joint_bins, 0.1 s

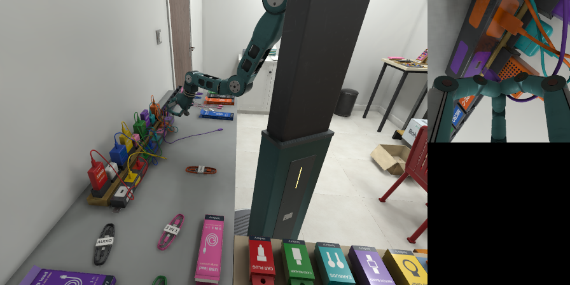R joints -31 17 77 5 -79 -29, 500 328 81, 43 70 -57, 26 51 82, 0, tips 0 -5 135, 9 5 137, -9 5 137. Torso joints 822. Base. Camera -633 549 580, 78 -34 -53, -39 -92 1

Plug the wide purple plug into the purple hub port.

129 132 124 129 121 130 0 128 128 128 128 128 128 128 128 128 128 128 128 128
